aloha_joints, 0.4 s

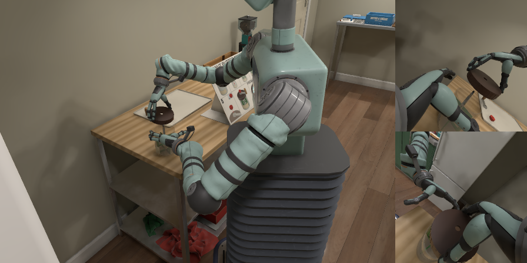R joints 30 44 -15 107 106 -99 14, 440 -198 186, -14 9 -99, 55 84 0, 81, tips 13 -17 100, 18 91 103, 3 91 105. L joints 41 23 -77 96 120 37 -9, 402 -138 139, 6 -99 -14, -100 -6 0, 81, tips 13 32 89, 18 -110 90, 3 -111 91. Torso joints 317. Base. Camera 185 883 779, 8 -84 -53, -100 -7 -4
[0.709, 0.394, -1.337, 1.682, 2.100, 0.644, -0.166, 1.00, 0.013, 0.032, 0.089, 0.018, -0.110, 0.090, 0.003, -0.111, 0.091, 0.515, 0.776, -0.258, 1.869, 1.849, -1.731, 0.244, 1.00, 0.013, -0.017, 0.100, 0.018, 0.091, 0.103, 0.003, 0.091, 0.105, 0.317, 0.000, 0.000, 0.000]

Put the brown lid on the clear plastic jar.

[0.703, 0.382, -1.328, 1.642, 2.077, 0.604, -0.124, 1.00, 0.013, 0.032, 0.089, 0.018, -0.110, 0.090, 0.003, -0.110, 0.091, 0.515, 0.776, -0.258, 1.868, 1.849, -1.731, 0.244, 1.00, 0.011, -0.008, 0.102, 0.017, 0.083, 0.105, 0.005, 0.083, 0.106, 0.317, 0.000, 0.000, 0.000]
